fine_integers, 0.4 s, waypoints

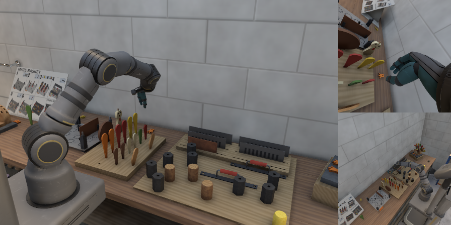R 620 6 215, 19 1 -98, 65 75 13, 18, tips 13 24 105, 18 54 105, 4 54 105. Base. Camera -416 -588 657, 85 38 -38, 41 -91 1
61973,570,21547,10559,27757,1199,1750,1299,2418,10455,1814,5447,10494,359,5409,10518,0,0,0

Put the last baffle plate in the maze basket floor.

64110,-16484,17501,16725,24919,1411,1759,1314,2407,10454,1812,5454,10493,361,5463,10520,0,-5,0
